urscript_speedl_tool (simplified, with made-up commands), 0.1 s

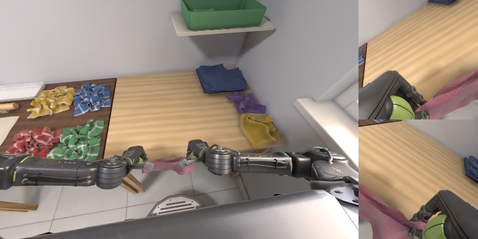R 49 598 228, -17 98 -6, -20 3 98, 2, tips 16 34 125, 23 51 126, 6 51 125, -13 47 122, -27 49 109. L -149 598 205, 18 98 -3, 7 -5 -100, 4, tips 17 -30 125, 22 -50 126, 2 -49 126, -12 -47 122, -28 -49 109. Base. Head -8 54. Camera 1432, 0 81 59, 100 0 0

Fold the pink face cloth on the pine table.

right: speedl(in_tool([-0.008, 0.096, 0.007, 0.00, 0.00, 0.00]), a=5)
right: rq_move(255)
right: set_thumb([0.000, 0.000, 0.000])
right: set_index([0.000, 0.000, 0.000])
right: set_middle([0.000, 0.000, 0.000])
right: set_ring([0.000, 0.000, 0.000])
right: set_little([0.000, 0.000, 0.000])
left: speedl(in_tool([-0.006, -0.099, 0.012, 0.00, 0.00, 0.00]), a=5)
left: rq_move(255)
left: set_thumb([0.000, 0.000, 0.000])
left: set_index([0.000, 0.000, 0.000])
left: set_middle([0.000, 0.000, 0.000])
left: set_ring([0.000, 0.000, 0.000])
left: set_little([0.000, 0.000, 0.000])
set_base([0.000, 0.000, 0.00])
set_head([0.00, 0.00])
